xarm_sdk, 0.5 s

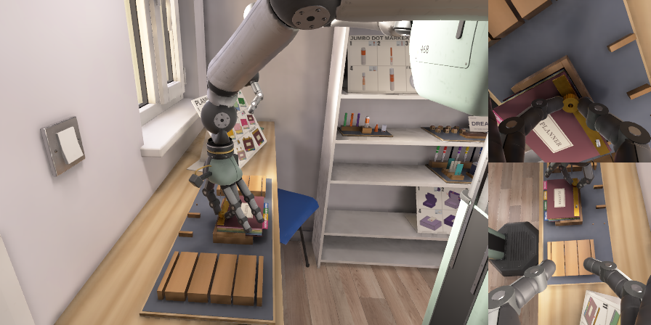R 541 -245 263, 1 58 -82, 100 0 1, 31, tips 0 -25 145, 23 100 132, 0 24 147, -23 102 129. L 568 33 73, -1 0 -100, 82 -57 0, 13, tips 0 18 144, 23 -93 137, 0 -13 145, -23 -94 137. Base. Camera 473 642 455, 7 -92 -38, -100 -7 0
right.set_servo_cartesian([541.0, -245.2, 263.2, 179.5, -35.3, 90.4])
right.set_gripper_position(209)
right.move_thumb(0.0, -25.2, 145.1)
right.move_index(23.0, 99.7, 131.8)
right.move_middle(0.0, 23.5, 146.6)
right.move_ring(-23.0, 102.3, 129.3)
left.set_servo_cartesian([568.0, 33.3, 72.9, -179.8, 0.4, 55.5])
left.set_gripper_position(90)
left.move_thumb(0.0, 17.6, 144.2)
left.move_index(23.0, -93.4, 136.9)
left.move_middle(0.0, -13.5, 145.4)
left.move_ring(-23.0, -93.7, 136.5)
base.move(0.0, 0.0, 0.0)

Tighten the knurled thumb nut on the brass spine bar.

right.set_servo_cartesian([541.0, -245.0, 263.3, 179.5, -35.3, 90.4])
right.set_gripper_position(210)
right.move_index(23.0, 103.7, 127.9)
right.move_middle(0.0, 23.8, 147.0)
right.move_ring(-23.0, 102.3, 129.4)
left.set_servo_cartesian([567.5, 34.0, 73.5, -179.8, 0.2, 41.1])
left.set_gripper_position(115)
left.move_thumb(0.0, 20.6, 144.4)
left.move_index(23.0, -96.9, 133.5)
left.move_middle(0.0, -15.6, 145.7)
left.move_ring(-23.0, -97.2, 133.2)
base.move(0.0, 0.1, 0.0)
